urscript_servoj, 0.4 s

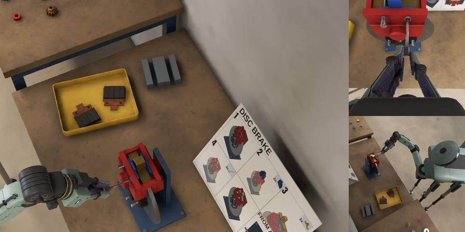R joints 88 79 -47 108 100 -97 -10, 651 -241 274, 52 31 -80, 50 -86 -1, 11. Torso joints 587. Base. Camera 857 -844 1722, -2 51 -86, 100 6 2
servoj([1.5347, 1.3779, -0.8260, 1.8845, 1.7536, -1.6970, -0.1692])
rq_move(232)
set_torso([0.587])
set_base([0.000, 0.000, 0.0000])

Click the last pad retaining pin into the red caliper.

servoj([1.4773, 1.4017, -0.8564, 1.8573, 1.7262, -1.6616, -0.1440])
rq_move(255)
set_torso([0.589])
set_base([0.000, 0.000, 0.0001])
